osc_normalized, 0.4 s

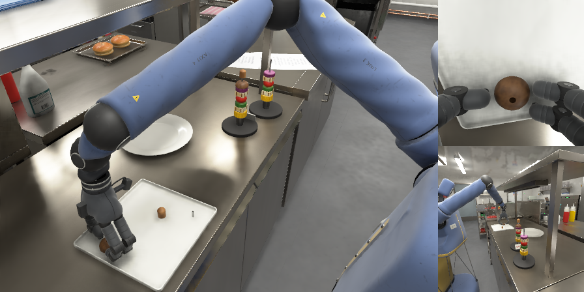R 604 394 883, -4 9 -100, -99 -10 3, 47, tips 0 -36 158, 15 34 160, -15 33 160. Base. Camera 55 542 1552, 59 -55 -59, -68 -74 1

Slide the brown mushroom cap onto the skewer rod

[0.002, 0.005, -0.020, 0.000, 0.000, 0.000, 0.39, 0.000, 0.000, 0.000, 0.000, 0.000, 0.000, 0.000, 0.000, 0.000, 0.000, 0.000, 0.000]
